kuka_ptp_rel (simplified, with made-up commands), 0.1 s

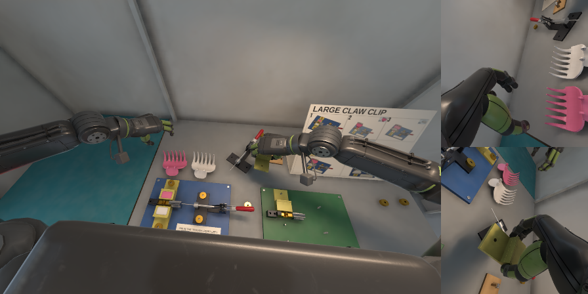R joints 59 62 -77 126 67 -45 -20, 395 -134 121, 29 -1 -96, 18 98 4, 49, tips 15 13 125, 24 77 125, 7 77 126, -10 42 56, -22 42 51. L joints 71 84 -87 127 67 -31 -4, 420 266 159, 29 4 -95, -61 78 -16, 66, tips 15 -6 124, 24 -87 125, 6 -87 125, -10 -40 66, -22 -39 59. Torso joints 454. Base. Head 5 56. Camera 93 6 611, 56 5 -83, 9 -100 0

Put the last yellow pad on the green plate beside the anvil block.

R: PTP_REL {A1 -0.26, A2 1.65, A3 -0.41, A4 0.70, A5 2.32, A6 0.23, A7 -4.53}
R: GRIP(34.8)
L: PTP_REL {A1 0.00, A2 -0.06, A3 -0.01, A4 -0.09, A5 0.06, A6 0.00, A7 -0.06}
L: GRIP(66.1)
